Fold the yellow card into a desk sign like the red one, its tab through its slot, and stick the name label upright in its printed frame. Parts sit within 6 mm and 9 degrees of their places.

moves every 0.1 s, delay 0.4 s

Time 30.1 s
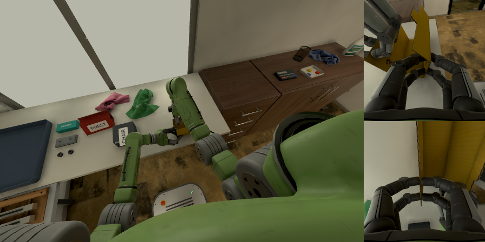C559 R496671355503600491531491405000t518487630i518501627m482501627r482487629e528619292 L496677334582546534531515406000t519514645i518501642m482497644r482509645e450635237 E482558

R500504500i500491493r500506499 L499502503491498497500t500482491i500524483m500530479r500467479
R500505502496499499500 L498502504490497497500t500481490i500525482m500532477r500466478
R499505503494499499500 L498503504489496497500t500480489i500527480m500533475r500465475
R499505505493500498500 L498503504488496497500
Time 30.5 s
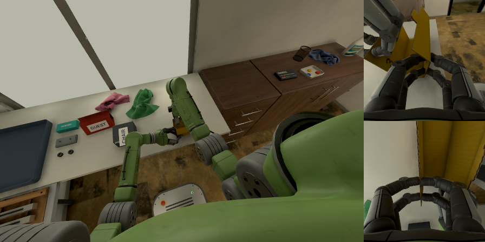C559 R496671355503600491531491405000t518487630i518501627m482501627r482487629e528619292 L496677335582546533532510406000t518513644i518501642m482497644r482509645e449635238 E482558

R498505507492500497500 L498504504488496497500
R498506508490500497500 L498505504487496497500
R498505508490500497500 L498505504486496497500
R499504504494500498500 L498506504486496497500
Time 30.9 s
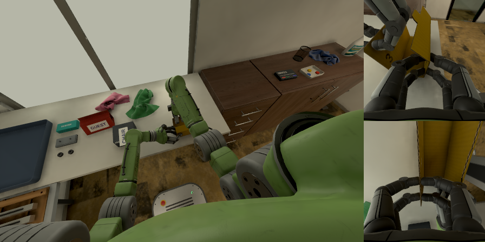C559 R496671356504599486531485406000t518487630i518501627m482501627r482486630e526617297 L496678337583547530536495407000t518513644i518501642m482497644r482509645e449634243 E482558

R500503500498500499500 L498506504486496497500
L498506503485495498500
L498506504484495498500
L498506504484495497500
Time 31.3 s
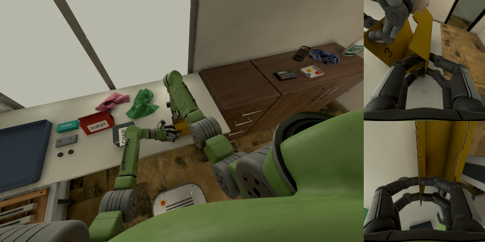C559 R495672360508596473530472409000t518487630i518501627m482501627r482486630e522611307 L495678339584547525540476411000t518513644i518501642m482497644r482508645e449633248 E482558

L498506504485495497500
Ri500490492m500490492 L498504502490497498500
hold
hold
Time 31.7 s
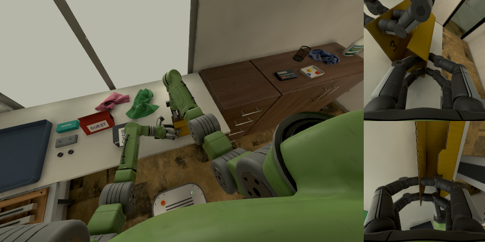C559 R495672360509595471530470409000t518487630i518501627m482501627r482486630e521610308 L494679341585548520544456422000t519513644i518501642m482497644r482509645e448631254 E482558

hold
R501501498501500500500 L500502499
R501501497502500501500
R501501497503500501500 L500502499499499500500
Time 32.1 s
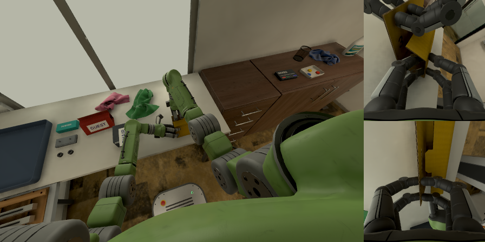C559 R494672360509595471530470409000t518487630i518501627m482501627r482486630e521610308 L494680342587547517544443431000t518513644i518501643m482497644r482509645e447629258 E482558

R501501497504500501500
R501502497504500501500
R501501497504500501500
R502501496504500501500 Lt500481490i500528478r500465477
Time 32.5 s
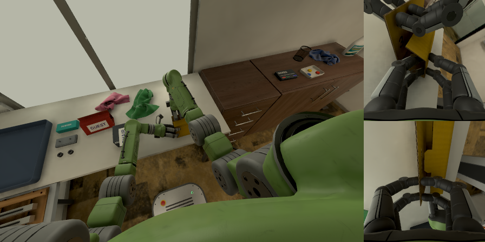C559 R495672360509596473530471409000t518487630i518501627m482501627r482486630e522611307 L494680342587547517544443431000t518513644i518501643m482497644r482509644e447629258 E482558

R502501495504500501500e505505488
R503501494505500501500e506505487
R503500492505500502500e504503491 L500502499501500501500e500506497
R503500491504500502500e507509485 L500500497506500503500e500507497
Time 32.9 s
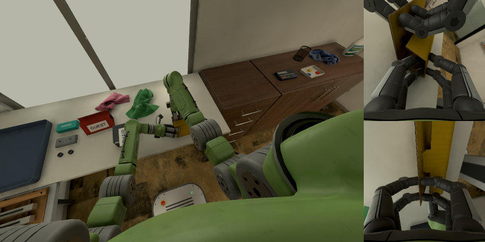C559 R495672359507597478531477408000t518487630i518501627m482501627r482486630e523613303 L494680342587547517545442432000t518513644i518501643m482497644r482509644e447629258 E482558

R504501491504500501500e507511485 L501499495510500504500
R504501491505500501500e503505492 L501499494513499504500e503509478
R503501491504500501500e506508485 L501499494513499504500e502508485
R503502492504500501500e506510486 L501500496508500503500
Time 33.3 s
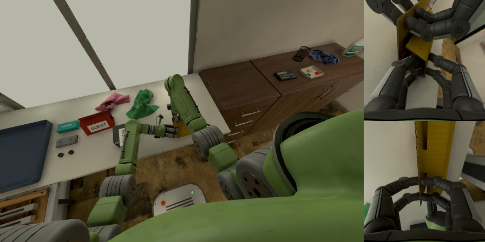C559 R495672358505599485531484406000t518487630i518501627m482501627r482486630e526615298 L494681342587547517544442431000t518513644i518501643m482497644r482509644e447630258 E482558

R503502493504500501500
R503502494504500501500
R503502495504500501500 L500501499501499501500
R502502496503500501500
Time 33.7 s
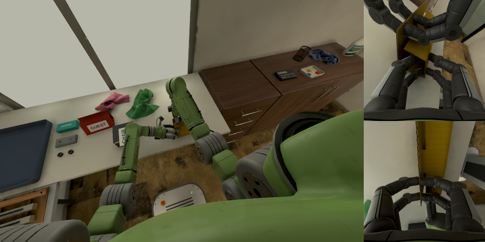C559 R496671355503600491531491405000t518487630i518501627m482501627r482486630e528618292 L494679341584548524547456423000t518513644i518501643m482497644r482509644e448632251 E482558

R502503496503500501500
hold
hold
hold
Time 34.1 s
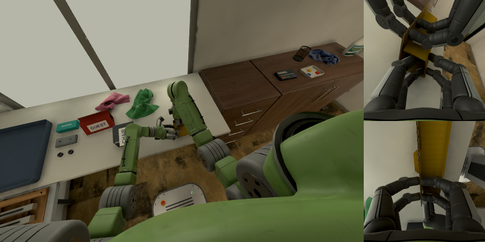C559 R497671353501600498532498405000t518487630i518501627m482500627r482486630e530621286 L494679341584549526548459422000t518513644i518501643m482497644r482509645e448632250 E482558

L501500498t500490496i500516490m500519489r500481490
R501503500 L501499497500500500500t500499500i500501500m500501500r500499500
L502499496t500501500i500501500m500501500r500500501
R501503500 L502498497i500501499m500501499r500499500
L502499497t500501500i500501499m500501499r500501500
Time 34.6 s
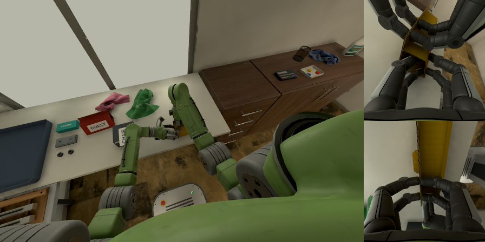C559 R497671352500600501532501405000t518487630i518501627m482500627r482486630e531622284 L494679341583549526548459422000t518513644i518501643m482497644r482509644e448632250 E482558

Lt500501500
Lt500500499i500502498m500502498r500502499
Lt500498500i500503498r500501500
L498500497t500497500m500503498
